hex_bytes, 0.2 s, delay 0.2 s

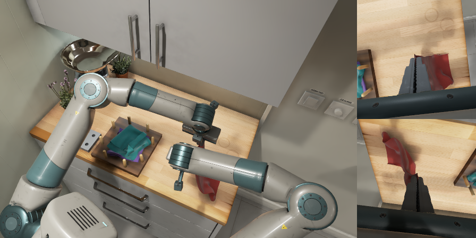R 102 898 477, 19 90 40, -91 1 41, 3. L 144 896 572, 12 96 25, 91 0 -41, 2. Base. Camera 1092, 5 79 61, 100 -6 0

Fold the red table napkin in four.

82689485B7DE8507FDF6A7E476B8608347B87FDF68800800800
